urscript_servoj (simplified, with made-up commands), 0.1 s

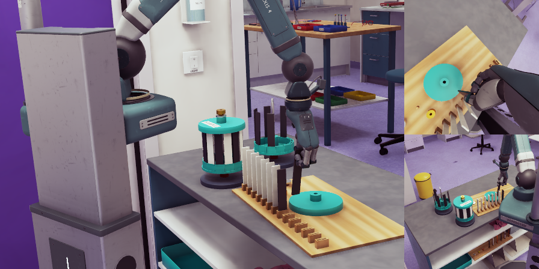R joints 48 36 118 25 70, 368 -286 162, 28 54 -80, -37 -71 -60, 0, tips 17 46 122, 21 55 98, 4 58 105. Torso joints 767. Base. Camera -900 -1119 628, 71 65 -25, 66 -75 -6
servoj([0.8362, 0.6352, 2.0656, 0.4436, 1.2147])
rq_move(255)
set_thumb([0.017, 0.046, 0.122])
set_index([0.021, 0.055, 0.098])
set_middle([0.004, 0.058, 0.105])
set_torso([0.767])
set_base([0.000, 0.000, 0.0000])

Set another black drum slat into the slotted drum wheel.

servoj([0.6889, 0.6497, 2.0084, 0.4866, 1.2835])
set_thumb([0.017, 0.052, 0.119])
set_index([0.022, 0.054, 0.098])
set_middle([0.004, 0.057, 0.104])
set_base([0.000, 0.000, -0.0001])
